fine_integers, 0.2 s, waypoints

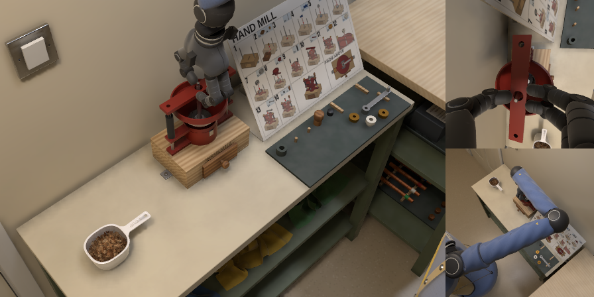R 767 -195 225, 21 -6 -98, -94 26 -22, 23, tips 0 -24 159, 15 21 160, -15 21 159. Base. Camera 243 515 1095, 34 -53 -78, -84 -55 0
76651,-19523,22540,-18230,23843,-2627,2263,0,-2448,15924,1517,2061,15972,-1517,2068,15947,0,0,0

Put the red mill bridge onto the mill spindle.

76612,-19530,22377,-18228,23840,-2625,776,0,-1153,15133,1517,1096,15546,-1517,1114,15517,1,2,-2
